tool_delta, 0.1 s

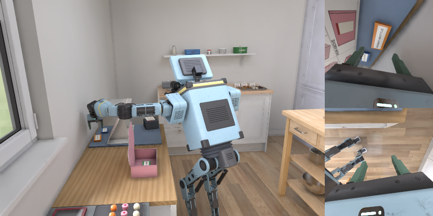R 103 580 2067, 0 100 1, -27 -1 96, 70. L -541 642 1788, -9 92 37, -97 0 -24, 80. Base. Camera 1567, -1 27 96, 100 3 0

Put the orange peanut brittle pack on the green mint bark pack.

R500500500 L504500509 B500500500
